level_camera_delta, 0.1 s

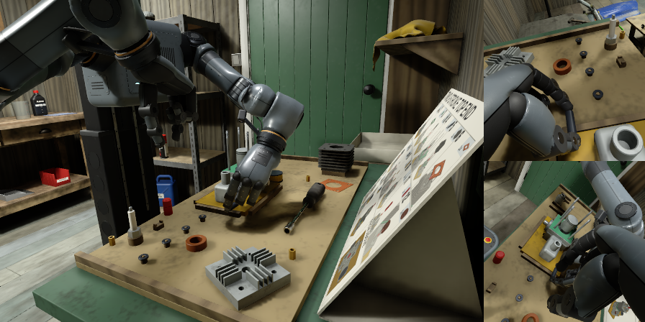R -130 87 510, 0 100 0, 49 0 87, 19, tips 17 22 124, 26 71 125, 6 44 75, -13 40 67. L -26 254 592, -36 91 20, 30 -8 95, 17, tips 17 -24 124, 26 -69 125, 6 -44 67, -13 -42 60. Base. Camera 301, -1 26 96, 100 5 0

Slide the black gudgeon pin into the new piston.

R500500500t500500500i500500500m500500500r500501499 L500503501500499501485t502493499i500506499m500500500r500500500 B500500500
